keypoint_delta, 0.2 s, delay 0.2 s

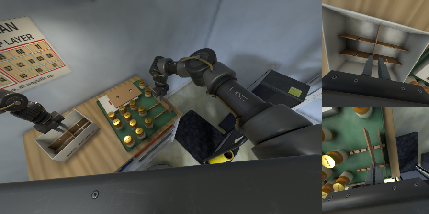R -3 609 499, -1 100 0, 77 1 64, 2. L -588 611 263, 3 100 1, 53 -2 85, 16. Base. Head -5 55. Camera 731, 0 82 57, 100 0 0

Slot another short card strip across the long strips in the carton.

R504438501450487471443496464 L542451503560476544548501535 B500500500
